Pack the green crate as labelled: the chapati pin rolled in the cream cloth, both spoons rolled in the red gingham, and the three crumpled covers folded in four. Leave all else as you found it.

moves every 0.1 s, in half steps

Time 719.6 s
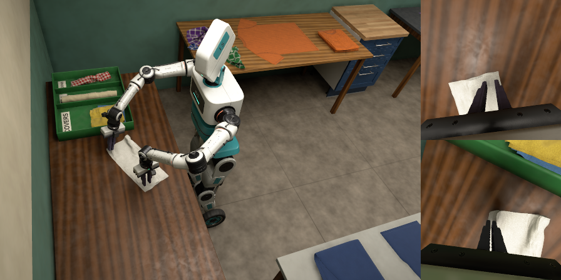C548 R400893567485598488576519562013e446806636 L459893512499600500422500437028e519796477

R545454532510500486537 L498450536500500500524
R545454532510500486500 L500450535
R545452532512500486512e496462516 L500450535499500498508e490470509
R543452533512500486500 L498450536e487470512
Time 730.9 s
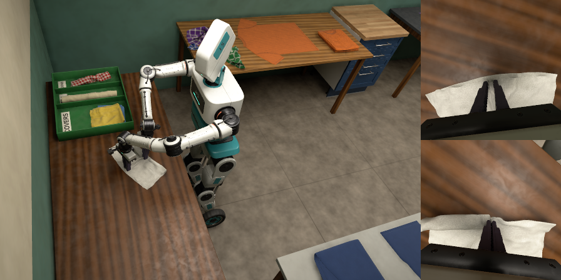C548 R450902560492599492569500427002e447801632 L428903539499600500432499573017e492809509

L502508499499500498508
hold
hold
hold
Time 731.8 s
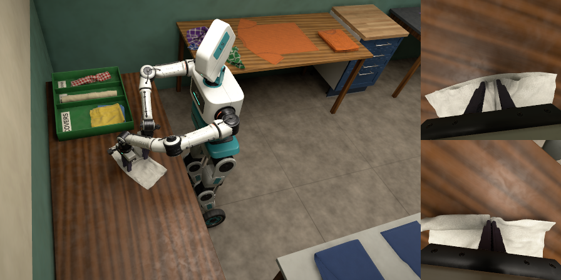C548 R450902560492599492569500427002e447801632 L428903539500600501432499573032e492810509

hold
hold
hold
L501508498500500500508
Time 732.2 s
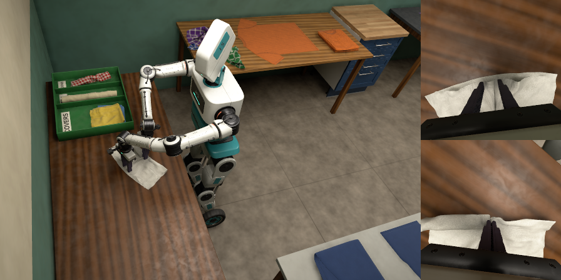C548 R450902560492599492569500427002e447801632 L428903539500600500432500573048e492810510

hold
hold
hold
L501508498500498500506
hold
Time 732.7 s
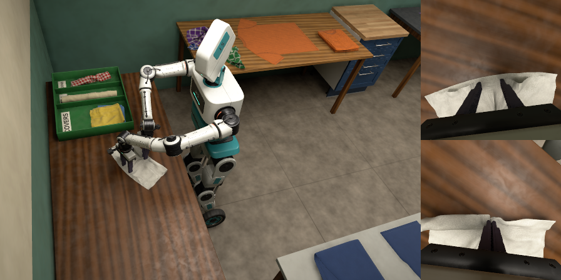C548 R450902560492599492569500427002e447801632 L428903539500600500432500573054e492810510

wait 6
L501504498
L501500498
L501494498
L499488498
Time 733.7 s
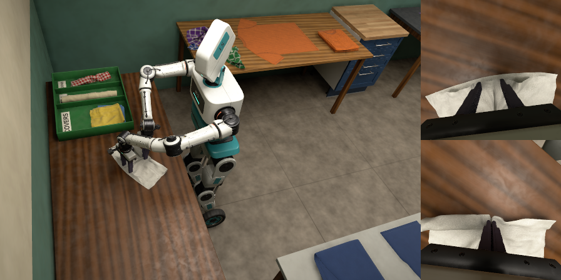C548 R450902560492599492569500427002e447801632 L428902539500600500431500573054e492809509

R502510501 L497490497503500497500
L498496492508500491500
L496500489509500489500
L494500487511500488500
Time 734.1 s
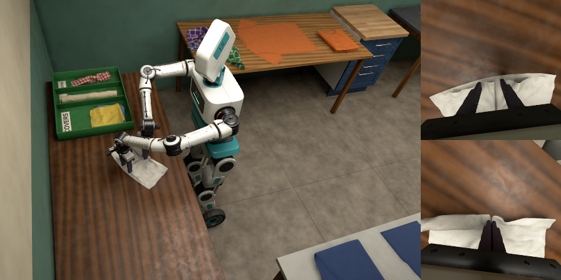C548 R450902560492599492569500427002e447801632 L427900537505600505431500573054e492810511

L495500491510500491500
hold
hold
hold
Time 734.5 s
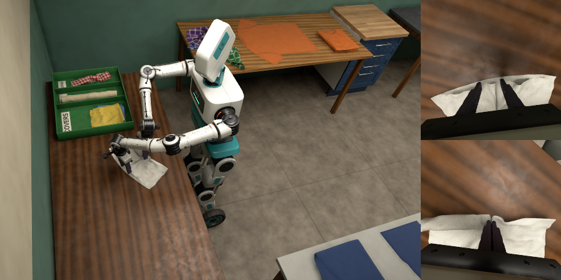C548 R450902560492599492569500427002e447801632 L427900536509599509431500573054e491812513

hold
hold
L500504500500498500500
L501508502498494501500
L503508503498494501500
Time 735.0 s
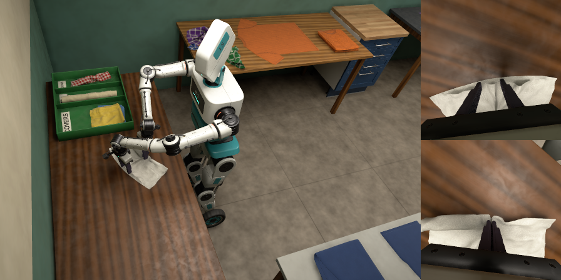C548 R450902560492599492569500427002e447801632 L427901537508599508429500571054e491812513

L502508501501494502500
L500510500
L500510500
L499508502
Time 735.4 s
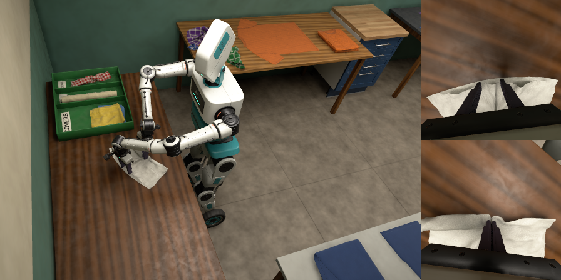C548 R450902560492599492569500427002e447801631 L427902537507599509428499569054e491813512

hold
hold
hold
L500506500500500500494
hold
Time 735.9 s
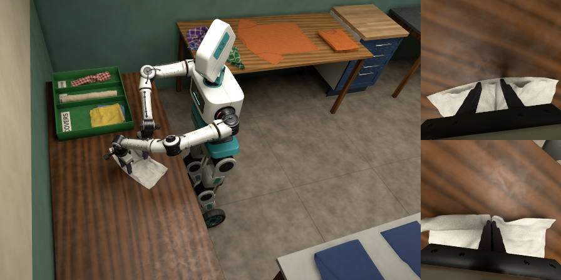C548 R450902560492599492569500427002e447801631 L427902537508599508428500569054e491813513

hold
hold
hold
hold
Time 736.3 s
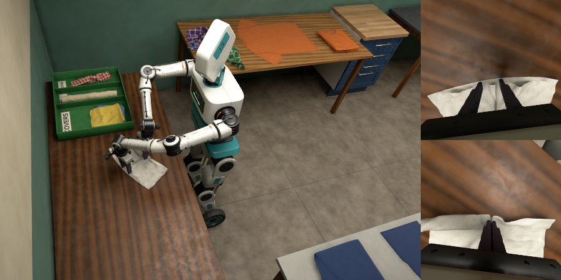C548 R450902560492599492569500427002e447801631 L427902537507599508428500569048e491813513

L500506500502500499496
hold
hold
hold
L501508502500500500495
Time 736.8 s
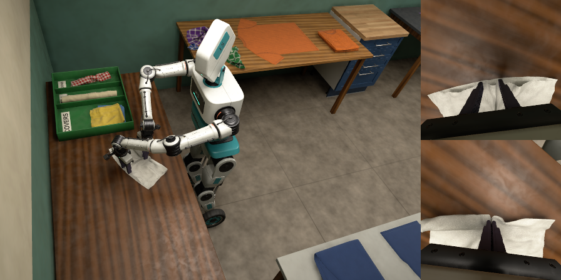C548 R450902560492599492569500427002e447801631 L427902537508599509428500569044e491813513

hold
hold
hold
L500506500502502499495
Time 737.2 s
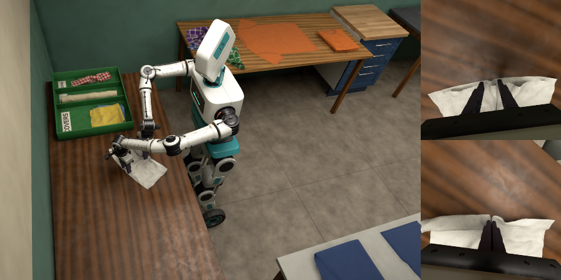C548 R450902560492599492569500427002e447801631 L427902537507599508428500569035e491813513

hold
hold
hold
L500506500500500500496
hold
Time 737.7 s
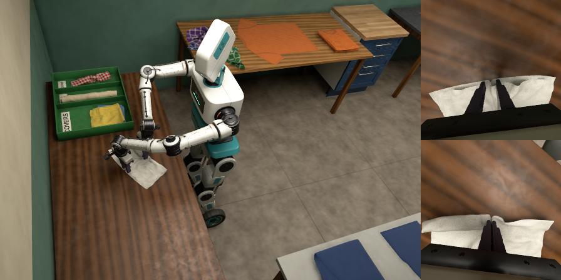C548 R450902560492599492569500427002e447801631 L427902537508599508428500569031e491813513

hold
hold
L500506500500500500495
hold
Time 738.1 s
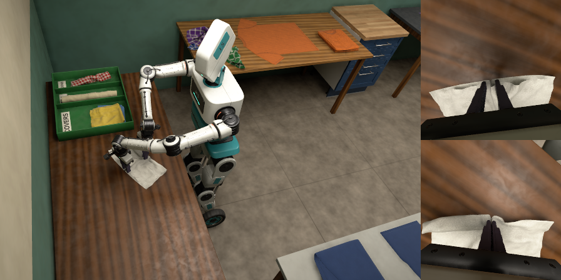C548 R450902560492599492569500427002e447801631 L427902537507599508428500569026e491813513

hold
hold
L500506500502500499495
hold
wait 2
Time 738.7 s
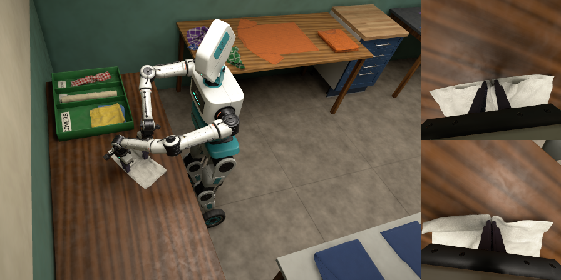C548 R450902560492599492569500427002e447801631 L427902537508599509428499569021e491813513

L500506500500500500496
hold
hold
hold
L500506500500502500495
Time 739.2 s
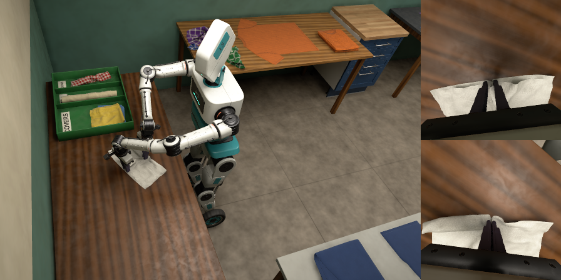C548 R450902560492599492569500427002e447801631 L427902537507599508427500569017e491813513

hold
hold
hold
L500506500502500499496
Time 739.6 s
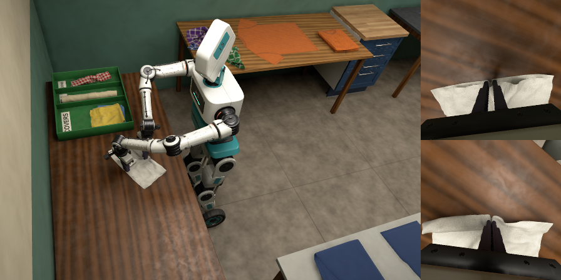C548 R450902560492599492569500427002e447801631 L427902537507599508428499569008e491813513

hold
hold
hold
L500506500500500500497
hold
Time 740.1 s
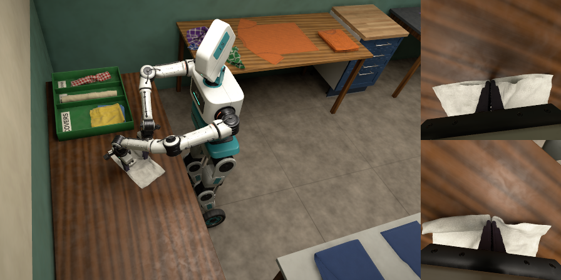C548 R450902560492599492569500427002e447801631 L427902537507599509428499569003e491813512

L500506500499500498504
hold
L500506500500500500495
hold
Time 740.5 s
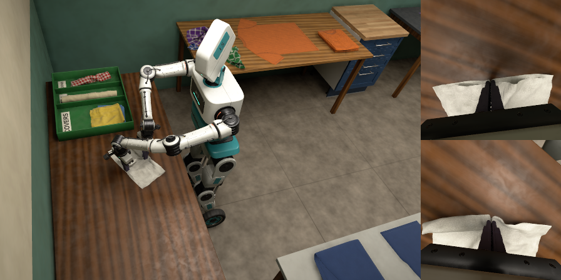C548 R450902560492599492569500427002e447801631 L427902537508599508428500569003e491813513

hold
hold
hold
hold
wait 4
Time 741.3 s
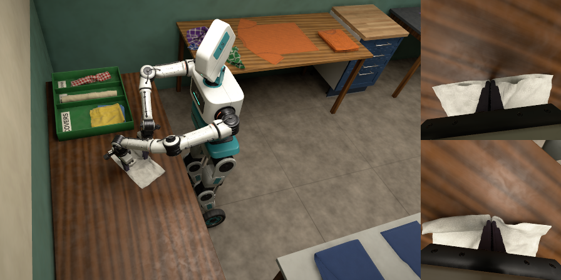C548 R450902560492599492569500427002e447801631 L427902537508599509428500569002e491813513

R502492501501496498500 L501488498500502500500e498484494
R502476501501492498500 L501470498500504500500
R501462502 L500458500
R502458501e499470504 L501458502
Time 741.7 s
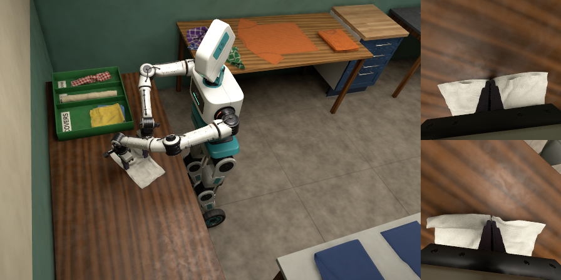C548 R450897560493599492571499430002e446798633 L427897537508599508429499570002e491809511

R500458500e501466502 L498458499
R500458500e500470506 L499458498
R497450503500498500500 L499448502500498500500
R494440506500496500500 L497440503500496500500
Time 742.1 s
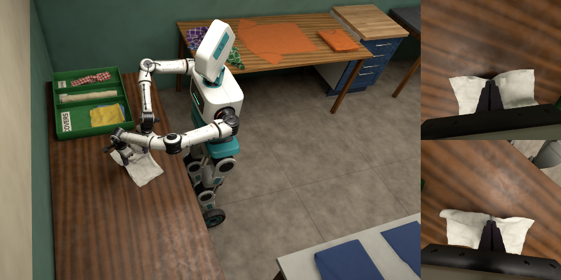C548 R450887560493599492572500430002e446791635 L427887537507599508428499570002e492803508

R494436506500496500500 L497438503499496498500
R494438506502496499500e500484506 L497436503499496498500e500464500
R492438507502496499500e501466516 L497436503500496500500e502462501
R492436507500496500500e503458518 L497436503500496500500e502466501
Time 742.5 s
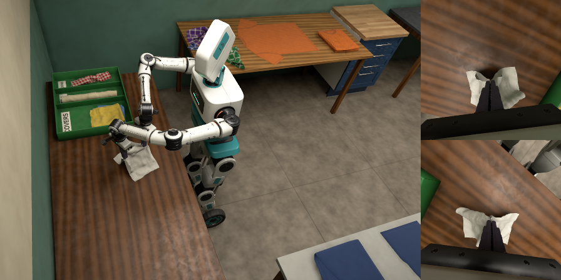C548 R449872562493599492574500432002e446784639 L426872538507599509426500568002e492795508

R494436506500494500500e503466518 L497436503500496500500e501468504
R492440509502494499500e505472515 L497440503502494499500e502470501
R481448512506486505500e505474509 L492448502506484505500
R469460516507476510500e504478507 L491460499509476510500
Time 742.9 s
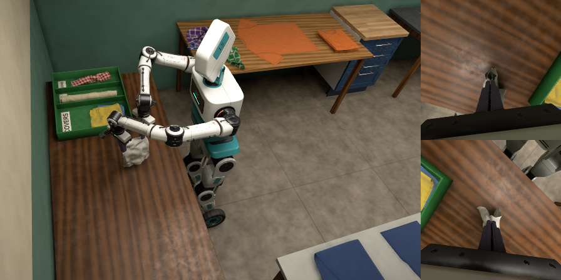C548 R446859564492599493578502438002e447777642 L425859538505599511422497562002e493789507

R465464515508472512500e504480507 L491466499510472512500
R461464516508472514500e506478506 L489464499508472512500
R462466518508472514500 L488464502508472514500
R461464516508472514500 L490464503508472514500
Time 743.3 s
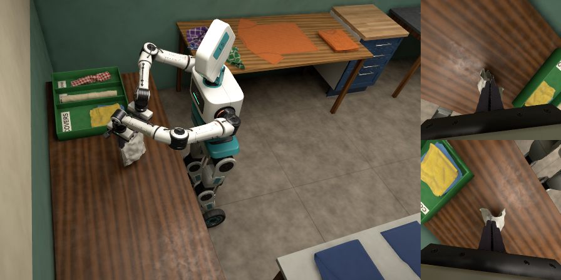C548 R438851568483598496589514457002e448773644 L423851538492598517411485543002e498785499

R462464514507472515500 L492464502507472515500
R464468513505474515500 L492468502506474513500
R478480509503484510500 L494480502504486507500
L498494501501496502500
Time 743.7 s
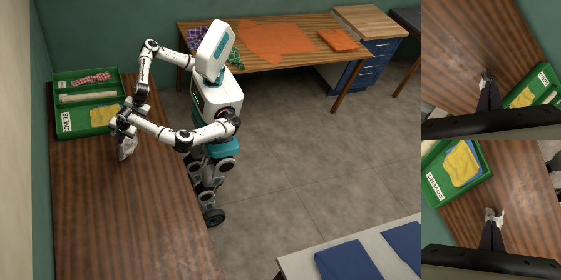C548 R431844570474597496593524474002e449770647 L421844539480596519407476527002e503782494

hold
hold
hold
hold
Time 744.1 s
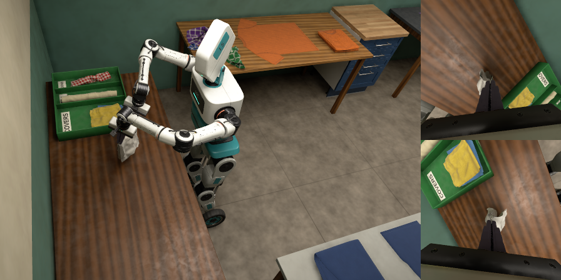C548 R430844570474596496593524474002e449770647 L421844539480596519407476526002e503782494

hold
hold
hold
hold
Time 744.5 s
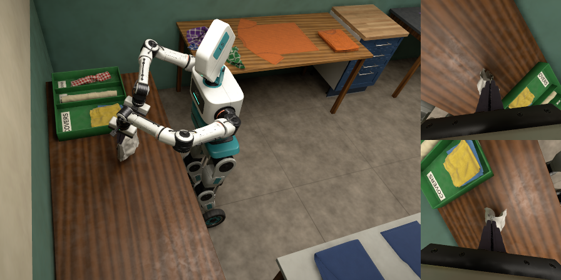C548 R430844570474596496593524474002e449770647 L421844539480596519407476527002e503782494

hold
hold
hold
hold
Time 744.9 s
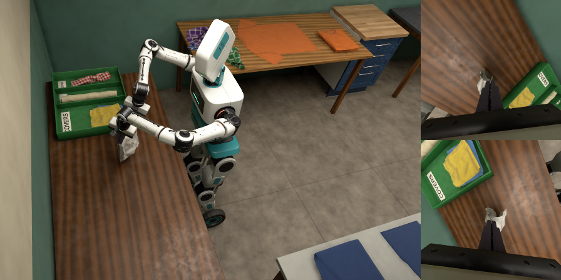C548 R431844570474597496593524474002e449770647 L421844539480596519407476527002e503782494

hold
hold
hold
hold
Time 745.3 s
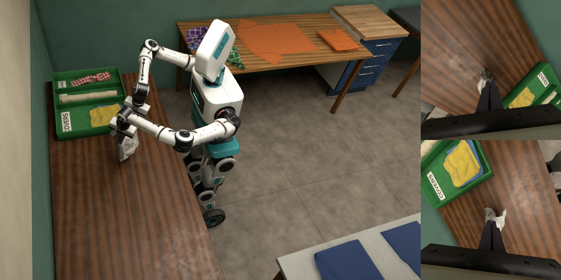C548 R431844570474597496593524474002e449770647 L421844539480596519407476527002e503782494

hold
hold
hold
hold
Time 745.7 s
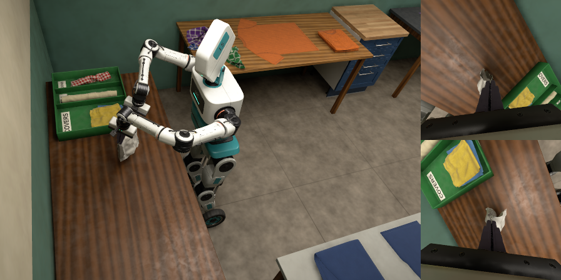C548 R431844570474596496593524474002e449770647 L421844539480596519407476527002e503782494

hold
hold
hold
hold
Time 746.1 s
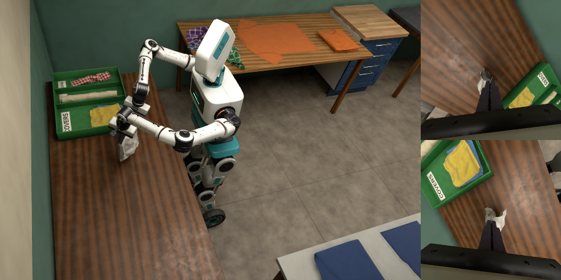C548 R431844570474596496593524474002e449770647 L421844539480596519407476527002e503782494

R482496501502486506500 L498494499502486506500
R464490505504474511500 L493490498504474513500
R457488505502470514500 L493488498503470516500
R459488502500470515500 L494488500502470514500
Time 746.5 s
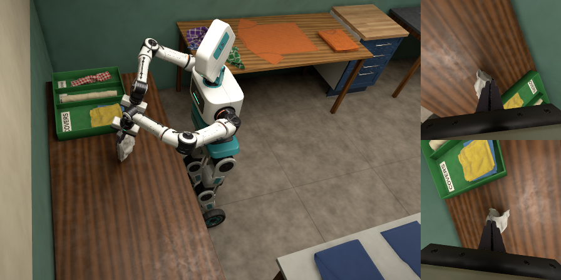C548 R423842571467594492594532492002e449770650 L420842538468593516406466508002e506781491

R459488504500470515500e499494525 L492488500502470512500e515480493
R459488502500470515500 L492488500502470512500e513476496
R458488500498470515500 L492486502500470515500
R458490500498470515500 L493488504498470515500
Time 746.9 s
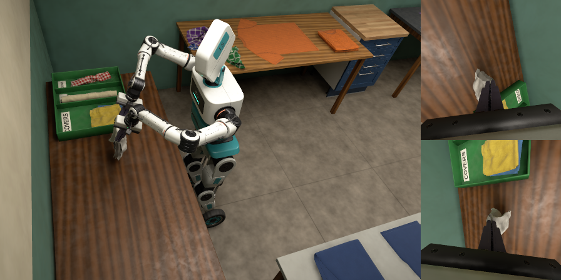C548 R414839571460590484589543513002e448770656 L418839539456589507411457487002e509776490

R458488500498470513500 L493488504498470513500
R460488498496470514500 L492488507498470513500
R459488496494470514500 L492490507496470514500
R461488495494470514500 L492488507496470514500
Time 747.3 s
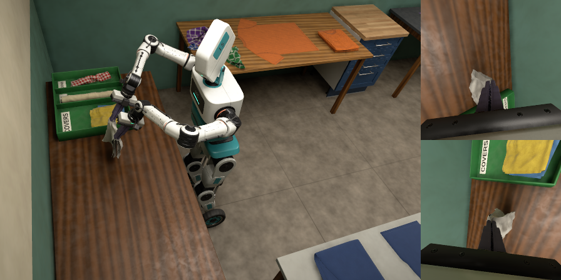C548 R405837571456585471579552532002e448773663 L417837540446584494421447469002e508772493

R461488495493470512500 L492488509495470512500
R463490495495472512500 L492488509493472512500
R476492497496484507500 L495492506496482507500
hold
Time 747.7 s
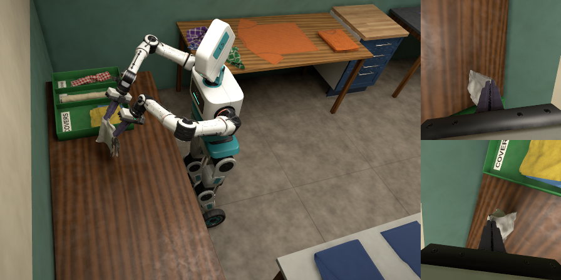C548 R398835570456581461569559542002e447776669 L415835542442580482431441458003e504769499

L499500498
hold
hold
hold
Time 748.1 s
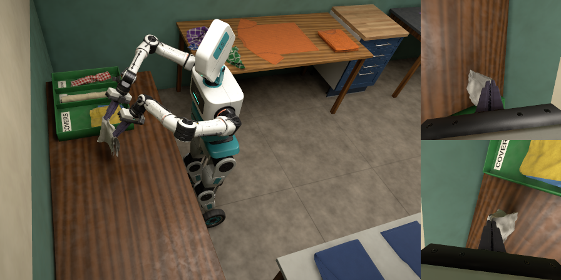C548 R398835570455581461569559542002e447776669 L415835542442580482431441458003e504769499

hold
B500500498
B500500489
B500500474
